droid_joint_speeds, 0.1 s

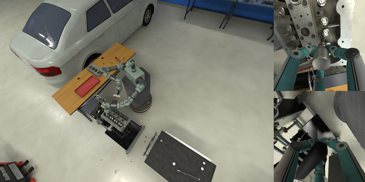R joints 114 11 -115 138 103 -77 20, 333 -36 908, 20 1 -98, -60 80 -11, 4, tips 0 -10 147, 8 5 146, -9 5 146. L joints 89 21 -71 57 119 -129 -64, 658 202 977, 9 5 -100, 80 59 10, 15, tips 0 24 145, 12 -5 146, -9 -3 145. Torso joints 321. Base. Camera 572 947 2515, -25 -43 -87, -78 62 -9

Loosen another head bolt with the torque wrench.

[0.00, 0.27, -0.09, 0.00, -0.05, -0.09, -0.47, 0.99, 0.000, 0.000, 0.000, 0.000, 0.000, 0.000, 0.000, 0.000, 0.000, 0.03, -0.04, -0.05, -0.11, 0.03, 0.02, 0.21, 0.81, 0.000, 0.000, 0.000, 0.000, 0.000, 0.000, 0.000, 0.000, 0.000, 0.000, 0.000, 0.000, 0.00]
